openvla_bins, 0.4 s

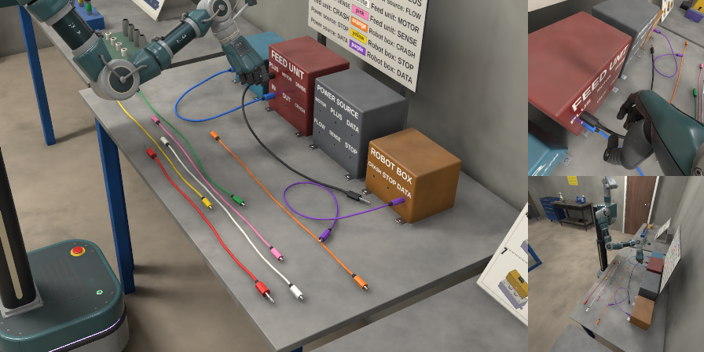R -23 -258 1915, 14 56 82, 62 60 -51, 16, tips 17 25 107, 17 69 108, 6 44 74, -10 41 65, -22 39 60. Base. Camera 989, 0 -82 -57

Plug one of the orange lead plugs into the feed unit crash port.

110 146 120 126 71 78 41 128 128 128 128 128 128 128 128 128 128 127 128 128 128 128 128 128 128
